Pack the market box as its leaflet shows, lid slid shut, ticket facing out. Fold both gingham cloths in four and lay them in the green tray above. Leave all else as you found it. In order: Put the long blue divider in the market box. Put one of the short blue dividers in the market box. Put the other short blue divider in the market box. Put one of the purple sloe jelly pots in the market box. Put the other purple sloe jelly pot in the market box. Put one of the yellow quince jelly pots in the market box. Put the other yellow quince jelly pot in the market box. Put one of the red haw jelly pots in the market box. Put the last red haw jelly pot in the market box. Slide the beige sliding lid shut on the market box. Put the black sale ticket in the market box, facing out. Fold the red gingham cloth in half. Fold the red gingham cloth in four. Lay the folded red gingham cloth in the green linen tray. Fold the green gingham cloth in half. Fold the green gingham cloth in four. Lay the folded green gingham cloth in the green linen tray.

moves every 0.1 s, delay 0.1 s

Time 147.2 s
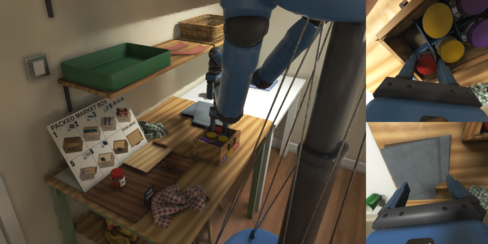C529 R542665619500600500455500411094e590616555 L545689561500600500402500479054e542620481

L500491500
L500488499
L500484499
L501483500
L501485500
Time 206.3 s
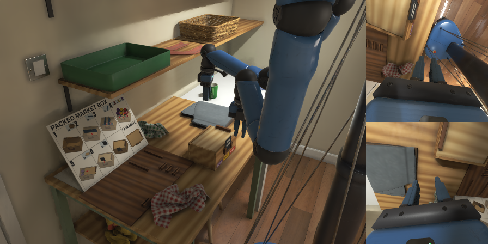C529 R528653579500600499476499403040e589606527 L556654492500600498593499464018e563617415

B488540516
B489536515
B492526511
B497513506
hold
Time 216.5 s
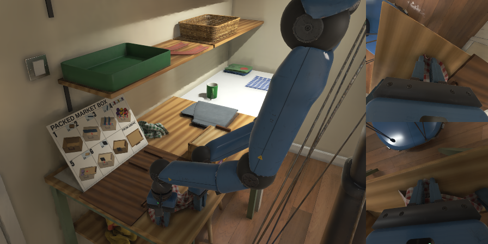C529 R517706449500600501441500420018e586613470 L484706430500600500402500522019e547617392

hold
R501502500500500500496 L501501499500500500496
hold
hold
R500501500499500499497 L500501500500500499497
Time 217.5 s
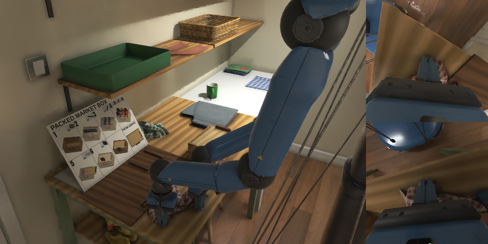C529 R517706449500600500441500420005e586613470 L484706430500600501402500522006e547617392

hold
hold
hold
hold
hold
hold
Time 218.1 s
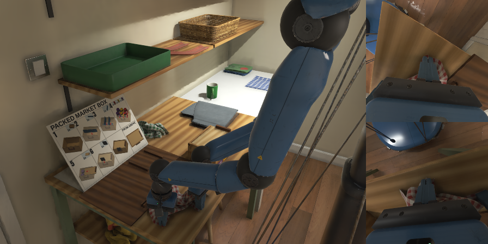C529 R517706449500600500441500419001e586613470 L484706430500600501402500522002e547617392

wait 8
R500499500 L501499500
R500496500 L501497500
R500491500 L500492500
R501488500 L500487500
R501486500 L500485500
R500485500500499500500 L500484500
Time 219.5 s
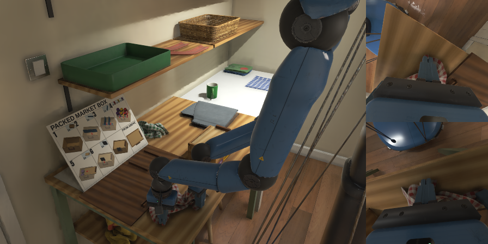C529 R517703449500600500441500420001e588614470 L484703430500600501402500522002e549617391

R501485501500497500500 L501485499499501500500
R502485503500494500500 L503486498
R503486506500489500500 L505486497500502500500
R504486507500485500500 L506486497500503500500
R505486508500483500500 L507486496500503500500
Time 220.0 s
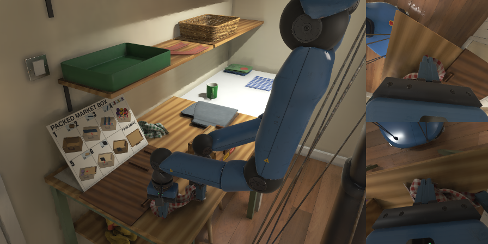C529 R518695451500600500449500414001e593615472 L485695429500600500403500523002e552617389

R505486509500483500500 L507486496500504500500
R505487509500482499500 L507487496500504499500
R504487508500482500500 L507487496500503500500
R504487509500483500500 L507487496500503500500
R505487509501482500500 L507487496500504500500
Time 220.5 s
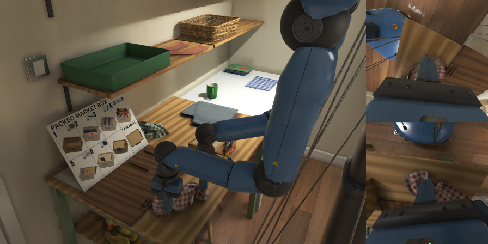C529 R521687455500600499481499402001e598616474 L489687427500600500404500530002e557618386

R505486508501482500500 L507486497500504500500
R505487509500483500500 L507486496500503500500
R505487509500483500500 L507487496500503500500
R504488507500484500500 L506489497500503499500
R503492505500489499500 L504492498
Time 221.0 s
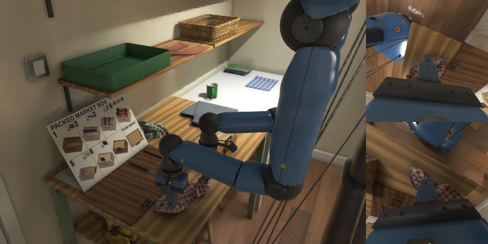C529 R523679461499600500518500402001e603617476 L493679425500600500407500537002e562618384

R502495504500493499500 L503494498500501500500
hold
hold
hold
hold
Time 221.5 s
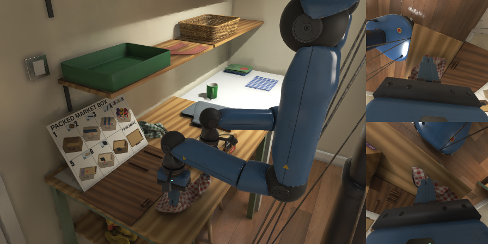C529 R524677462500600500526499404001e603617476 L494677424500600500407500538002e563618383

hold
R500499499
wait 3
R502498502500497500500 L502497500500501500500
R503496503500495500500 L504493500500502500500
R505492505500493500500 L506489500500502500500
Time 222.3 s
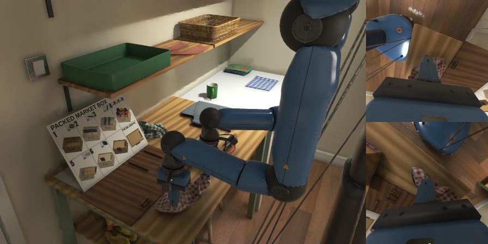C529 R524676462500600500528500404001e603617476 L494676424500600500408500538002e563618383

R507489506500490500500 L509485500500503500500
R508487508500488500500 L511483500500503500500
R509486509500487500500 L511482500500503500500
R509486509500487500500 L511481500500504500500
R509486508501486500500 L511481500500504499500
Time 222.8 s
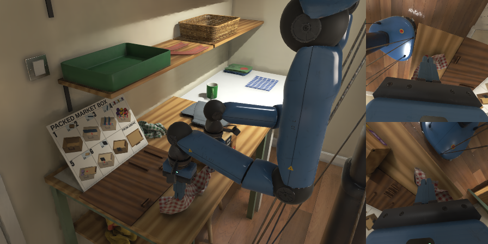C529 R528670466500600499546499411001e607618477 L499668424500600500410499543002e566618381

R509486508501486500500 L511481500500503499500
R508487509500487500500 L511481501500503500500
R508487509500487500500 L511482501500503500500
R509486508500487500500 L510484500500503500500
R509486508500487500500 L507488500500503500500
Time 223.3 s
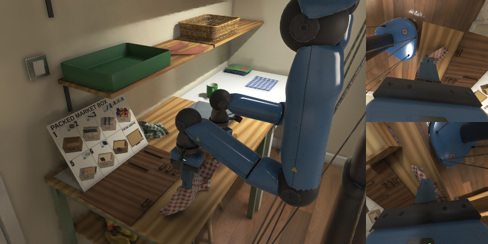C529 R533663471500600500568500426001e611618478 L505657425500600501413499549002e569617379

R509486509500487500500 L504492500
R508487508500487499500
R507488507501488499500
R505491506501492500500 L500500500
R504495504500495500500
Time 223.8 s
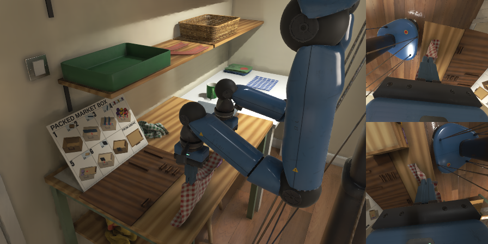C529 R537655475500600500584500445001e614618478 L507654425500600501414499551002e569617378

hold
R500499500
hold
hold
hold
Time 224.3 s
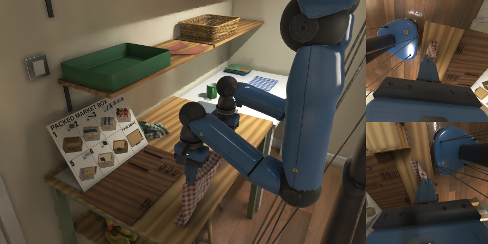C529 R538654476500600500586500449001e615618478 L507654425500600500414499551002e569617378

hold
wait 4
R500497500501500501500 L500498499
R501495499501500502500 L500495499501500502500
R501492498502500504500 L499491498502500504500
R501488497504499506500 L499487497503500505500
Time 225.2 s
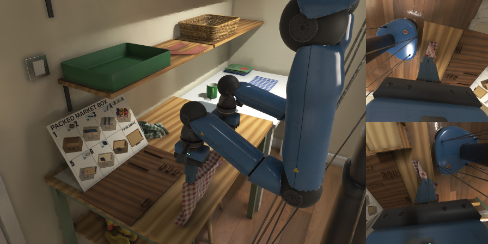C529 R538652476498600501586502449001e615618478 L507652424498600501414497551002e570617378

R502485497504499507500 L499485497503500505500
R501485497504500507500 L498485496503500506500
R500485497505500507500 L498485496504500506500
R501485497505500507500 L498485497504500506500
R501485497504500507500 L498484497503500506500
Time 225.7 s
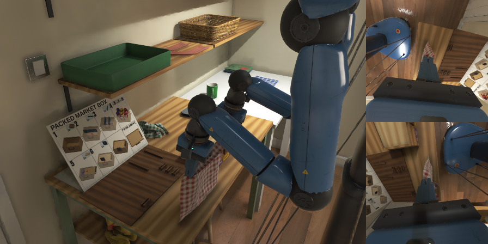C529 R539644475484598510585518450001e620618479 L506644422487599508415485550002e574616375

R500486498503500507500 L498484497503500506500
R501489498503500505500 L498485496504500506500
R501493499502500503500 L498487497503500506500
R500497499501500502500 L499490498502500504500
L499494498501500502500
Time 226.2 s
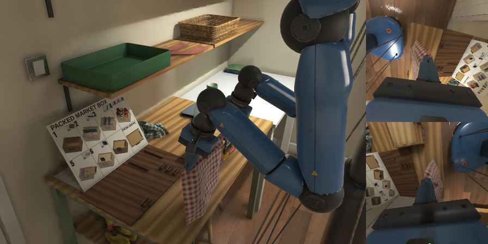C529 R539638473475596514582529451001e624617480 L505636421476596514417472549002e578615372

L499497499501500501500
hold
hold
hold
hold
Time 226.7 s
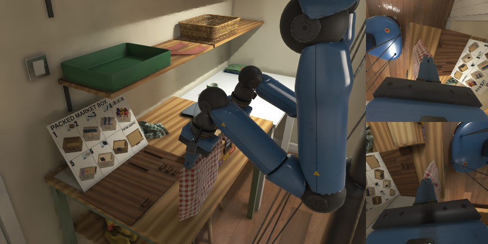C529 R539638473475596515582529451001e624617480 L505635420475596515418471549002e579615372

hold
hold
hold
hold
hold
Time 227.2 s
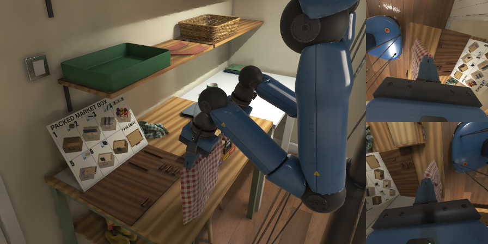C529 R539638473475596515582529451001e624617480 L505635420475596515418471549002e579615372

hold
hold
hold
hold
hold
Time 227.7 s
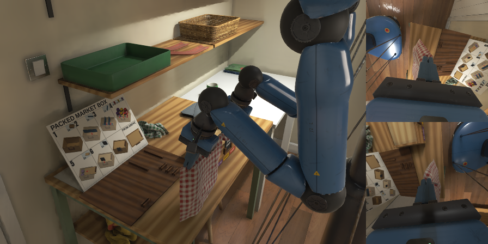C529 R539638473475596515582529451001e624617480 L505635420475596515418471549002e579615372

hold
hold
hold
hold
R499501501 L499503500
